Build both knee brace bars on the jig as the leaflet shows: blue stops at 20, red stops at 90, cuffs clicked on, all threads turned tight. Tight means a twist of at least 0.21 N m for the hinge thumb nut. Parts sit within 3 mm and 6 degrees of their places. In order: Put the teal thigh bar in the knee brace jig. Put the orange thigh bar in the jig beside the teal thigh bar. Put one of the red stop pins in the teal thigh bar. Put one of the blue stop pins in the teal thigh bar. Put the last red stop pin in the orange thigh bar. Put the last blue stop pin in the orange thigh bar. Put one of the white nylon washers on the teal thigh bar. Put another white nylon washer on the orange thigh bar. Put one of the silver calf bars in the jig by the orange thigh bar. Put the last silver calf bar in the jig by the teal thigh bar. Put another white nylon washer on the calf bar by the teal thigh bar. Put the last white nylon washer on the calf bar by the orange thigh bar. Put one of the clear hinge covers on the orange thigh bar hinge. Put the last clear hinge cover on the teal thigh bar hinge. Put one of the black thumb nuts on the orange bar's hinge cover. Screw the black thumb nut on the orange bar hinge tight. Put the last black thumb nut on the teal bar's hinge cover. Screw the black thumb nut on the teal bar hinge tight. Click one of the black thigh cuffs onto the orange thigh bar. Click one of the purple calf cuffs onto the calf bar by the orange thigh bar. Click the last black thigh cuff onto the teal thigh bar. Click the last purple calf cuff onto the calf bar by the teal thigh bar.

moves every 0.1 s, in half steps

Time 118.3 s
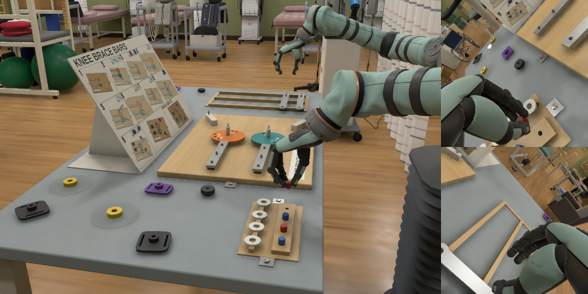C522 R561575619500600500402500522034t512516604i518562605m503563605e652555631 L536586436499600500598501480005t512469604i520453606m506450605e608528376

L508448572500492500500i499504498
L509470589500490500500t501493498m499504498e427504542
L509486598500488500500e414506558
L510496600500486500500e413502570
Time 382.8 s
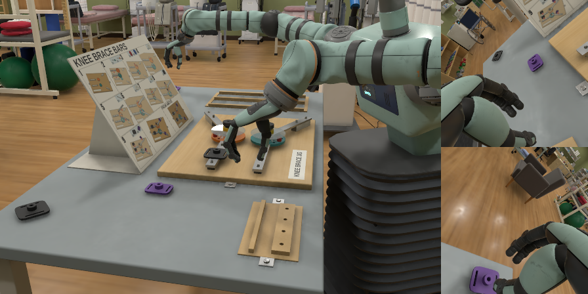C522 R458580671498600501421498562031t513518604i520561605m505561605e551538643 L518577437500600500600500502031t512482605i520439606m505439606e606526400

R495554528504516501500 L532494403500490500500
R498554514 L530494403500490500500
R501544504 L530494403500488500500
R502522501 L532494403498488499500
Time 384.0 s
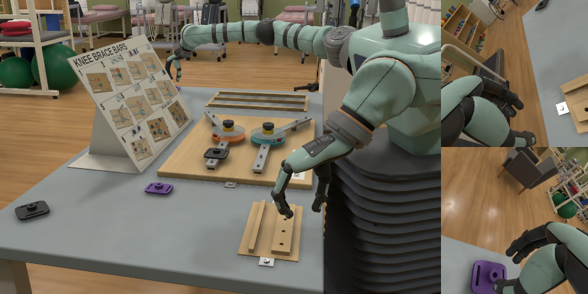C522 R457593675498600502426497567031t513518604i520561605m505561605e548544641 L533575388500600500598500520031t512482605i520439606m505439606e630526399

hold
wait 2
L499498502
hold
hold
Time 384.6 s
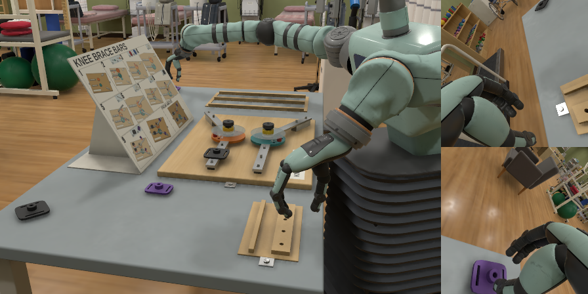C522 R457593675498600502426497567031t513518604i520561605m505561605e548544641 L533575388500600500598500520031t512482605i520439606m505439606e630526399

hold
R506514502499502502500e497500497
R508530502
R506532502
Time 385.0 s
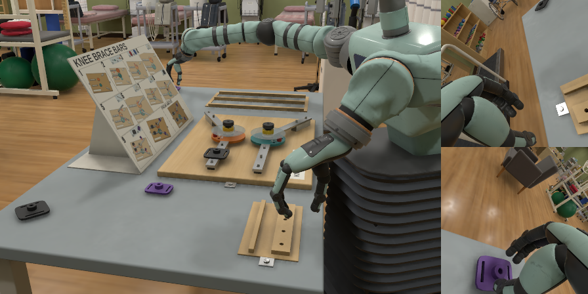C522 R458597676497600502427497568031t513518604i520561605m505561605e548544642 L533575388500600500598500520031t512482605i520439606m505439606e630526399

R504526501
R502514501
hold
hold
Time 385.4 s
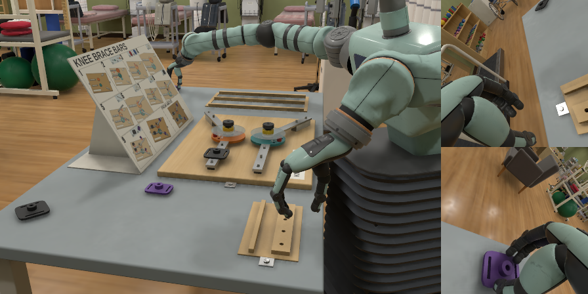C522 R458600676497600502426497568031t512518604i520562605m505561605e548546642 L533575388500600500598500520031t512482605i520439606m505439606e630526399

Rt500502500i500498500m500498500
Rt500504500i500495500m500495500 L501496502
hold
Ri500502500m500495500
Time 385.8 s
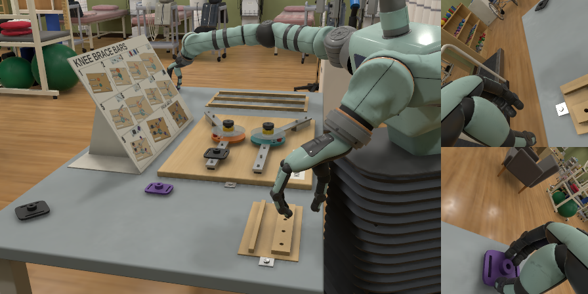C522 R458600676498600502426497568024t512521604i520558605m505557605e548546641 L533575388500600500598500520031t512482605i520439606m505439606e630526399

Rt500503500m500495500
Rm500495500
Rt500503500m500495500
Rt500504500m500501500
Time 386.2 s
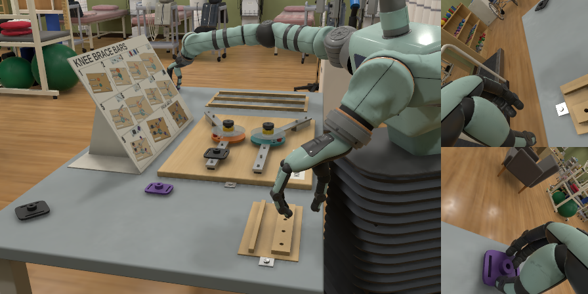C522 R458600676498600502426497568023t513522604i520562605m505553606e548546641 L533575388500600500598500520031t512482605i520439606m505439606e630526399

Rm500501500
Rt500504500
Rt500504500
hold
Rt500504500
Rt500504500
Rt500505500
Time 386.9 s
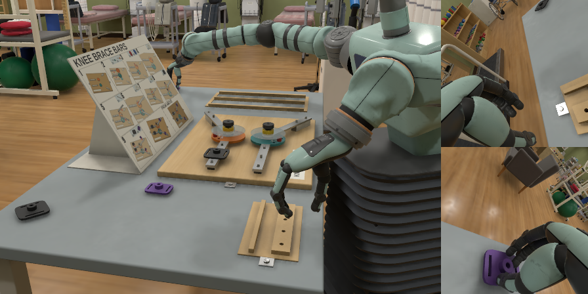C522 R458600676498600502426497568020t512526605i520562605m505555606e548546641 L533575388500600500598500520031t512482605i520439606m505439606e630526399

R502500501t500506499
Rt500506499
Rt500506499
hold
Rt501500500m500498499
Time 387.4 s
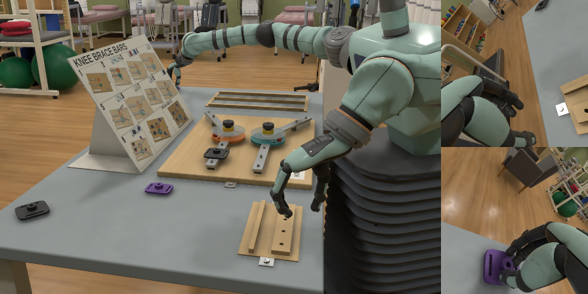C522 R458600676498600502426497568016t512530604i520562605m505555606e548546641 L533575388500600500598500520031t512482605i520439606m505439606e630526399

Rt501503499i500498500m500496499
Rt501506498i500496500m500494498
hold
Rt501507497
Rt500507498i499498499m500495498
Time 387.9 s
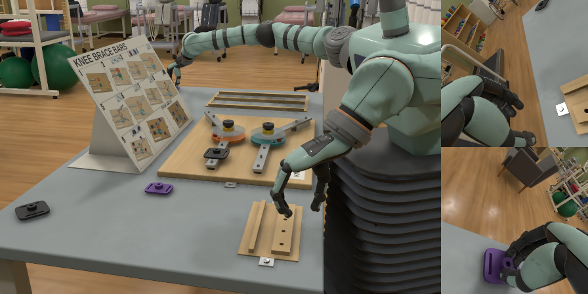C522 R458600676498600502426497568012t513532604i520558605m506554605e548546642 L533575388500600500598500520031t512482605i520439606m505439606e630526399

hold
R502494501t500503500i500499500
R502472499t500504499
R505446497t500504499
